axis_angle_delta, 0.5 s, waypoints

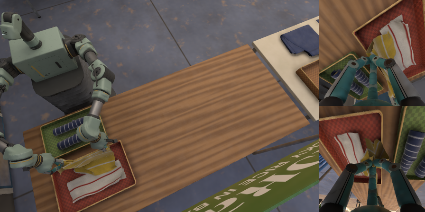R 662 -116 170, 13 14 -98, -82 57 -3, 4, tips 0 -7 148, 9 7 147, -8 7 147. L 660 140 169, 13 0 -99, 99 1 13, 0, tips 0 2 147, -2 -9 145, -10 -1 143. Base. Camera 938 343 1203, -34 15 -93, 40 92 1

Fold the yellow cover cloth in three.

right position: 3.6 0.0 5.7; rotation: -0.38 -0.72 0.59 18.2; gripper: 1.4; thumb: 0.0 2.0 -1.2; index: -2.2 -1.5 -1.6; middle: 2.2 -1.5 -1.6
left position: 3.3 0.0 5.6; rotation: 0.00 -1.00 0.00 10.6; gripper: 1.4; thumb: 0.0 -1.8 -1.2; index: -1.5 1.9 -1.6; middle: 1.7 0.5 -1.0
base: 0.0 0.0 0.0
